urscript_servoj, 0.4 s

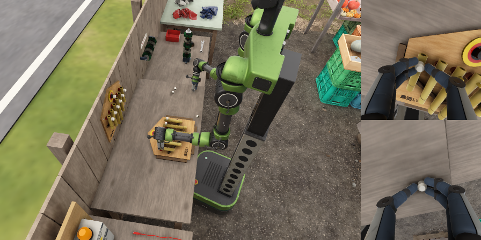R joints 34 13 63 31 -102 50, 444 -398 816, 0 0 -100, 10 -99 0, 13, tips 0 -15 145, 12 15 146, -12 15 146. L joints 15 -9 98 36 -79 102, 418 256 865, -3 6 -100, 52 -85 -6, 12, tips 0 15 144, 12 -14 146, -12 -14 146. Torso joints 773. Base. Camera -8 969 2225, 23 -57 -79, -90 -43 4
servoj([0.5916, 0.2270, 1.1020, 0.5337, -1.7867, 0.8680]) # right
rq_move(229) # right
set_thumb([0.000, -0.015, 0.145]) # right
set_index([0.012, 0.015, 0.146]) # right
set_middle([-0.012, 0.015, 0.146]) # right
servoj([0.2649, -0.1628, 1.7056, 0.6203, -1.3795, 1.7774]) # left
rq_move(231) # left
set_thumb([0.000, 0.015, 0.144]) # left
set_index([0.012, -0.014, 0.146]) # left
set_middle([-0.012, -0.014, 0.146]) # left
set_torso([0.773])
set_base([0.000, 0.000, 0.0000])

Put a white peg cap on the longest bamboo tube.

servoj([0.5914, 0.2264, 1.1029, 0.5337, -1.7864, 0.8680]) # right
rq_move(255) # right
set_thumb([0.000, 0.005, 0.135]) # right
set_index([0.012, -0.002, 0.138]) # right
set_middle([-0.012, -0.001, 0.139]) # right
servoj([0.2842, -0.1671, 1.7416, 0.6450, -1.4161, 1.7795]) # left
rq_move(215) # left
set_thumb([0.000, 0.017, 0.144]) # left
set_index([0.012, -0.019, 0.146]) # left
set_middle([-0.012, -0.018, 0.146]) # left
set_base([0.000, 0.000, 0.0001])
